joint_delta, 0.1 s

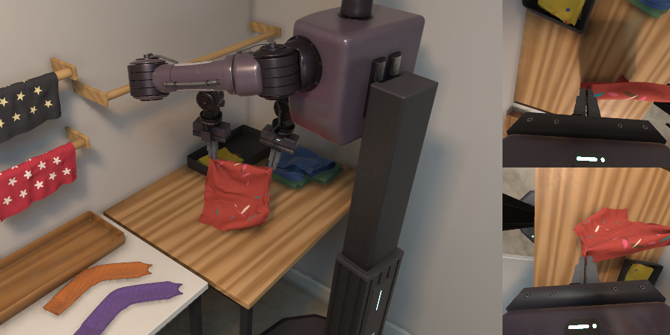R joints 71 12 -104 117 -78 -34 76, 273 25 1024, 13 11 -99, 87 46 16, 3. L joints 79 39 -102 103 -69 -14 90, 439 136 1024, 5 -6 -100, -88 -48 -1, 2. Torso joints 942. Base. Camera -626 895 1822, 63 -55 -54, -64 -77 3

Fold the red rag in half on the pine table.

R567496503534496568541503 L532502511525469520528498 B500500500
